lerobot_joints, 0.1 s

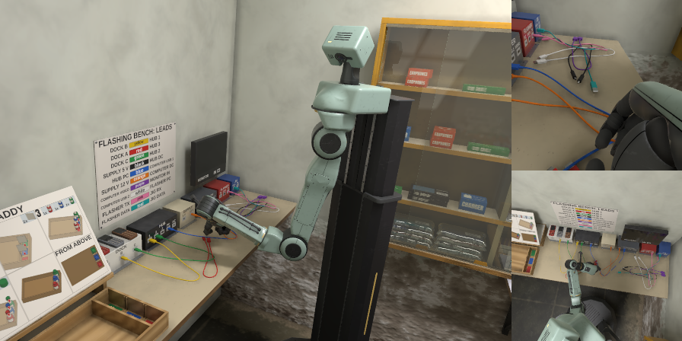R joints 36 5 109 -50 -112 118, 312 -387 47, 10 -45 -89, -97 -25 1, 5, tips 22 39 129, 24 74 130, 8 52 90, -13 48 80. Torso joints 604. Base. Camera 895 952 817, -47 -82 -31, -88 47 7
{"j1.pos": 36.4, "j2.pos": 5.2, "j3.pos": 108.8, "j4.pos": -49.5, "j5.pos": -112.4, "j6.pos": 117.7, "grip.pos": 5, "thumb_x.pos": 22.3, "thumb_y.pos": 38.5, "thumb_z.pos": 128.8, "index_x.pos": 23.8, "index_y.pos": 73.8, "index_z.pos": 130.1, "middle_x.pos": 8.3, "middle_y.pos": 52.1, "middle_z.pos": 89.9, "ring_x.pos": -13.5, "ring_y.pos": 48.5, "ring_z.pos": 79.8, "t1.pos": 603.7, "forward.pos": 0.0, "left.pos": 0.0, "turn_left.pos": 0.0}

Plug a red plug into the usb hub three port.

{"j1.pos": 35.0, "j2.pos": 5.3, "j3.pos": 107.0, "j4.pos": -48.2, "j5.pos": -114.3, "j6.pos": 121.3, "grip.pos": 5, "thumb_x.pos": 22.4, "thumb_y.pos": 38.6, "thumb_z.pos": 128.8, "index_x.pos": 22.9, "index_y.pos": 74.3, "index_z.pos": 131.0, "middle_x.pos": 8.2, "middle_y.pos": 52.3, "middle_z.pos": 89.2, "ring_x.pos": -13.5, "ring_y.pos": 48.4, "ring_z.pos": 79.9, "t1.pos": 603.7, "forward.pos": 0.1, "left.pos": 0.0, "turn_left.pos": 0.0}
